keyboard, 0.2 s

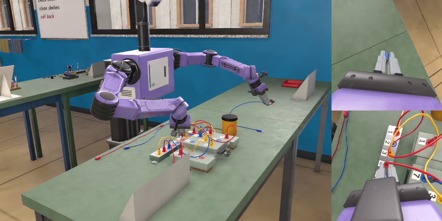R 61 538 1411, 10 80 59, 99 0 -17, 12. L 562 482 1730, 54 83 12, 33 -8 -94, 12. Base. Camera 605, -1 29 96, 100 3 0

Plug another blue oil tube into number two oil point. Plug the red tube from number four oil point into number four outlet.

R> x12 L> a33 r5 s34 k2 q1 j5 x12
